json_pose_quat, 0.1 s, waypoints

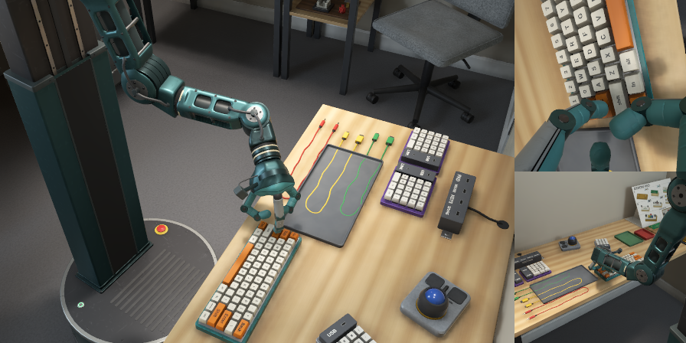R 533 1 848, 32 -24 -92, -71 58 -40, 10, tips 0 1 151, 17 10 113, -17 10 113. Base. Camera 959 -689 1784, -42 60 -69, 82 57 0
{"arm": {"position": [0.533, 0.001, 0.848], "rotation": [0.094, -0.422, 0.883, -0.182], "gripper": 0.010, "thumb": [0.000, 0.001, 0.151], "index": [0.017, 0.010, 0.113], "middle": [-0.017, 0.010, 0.113]}, "base": [0.000, 0.000, 0.000]}

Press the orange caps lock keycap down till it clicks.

{"arm": {"position": [0.532, 0.002, 0.856], "rotation": [0.080, -0.424, 0.886, -0.169], "thumb": [0.000, 0.000, 0.153], "middle": [-0.017, 0.010, 0.112]}}
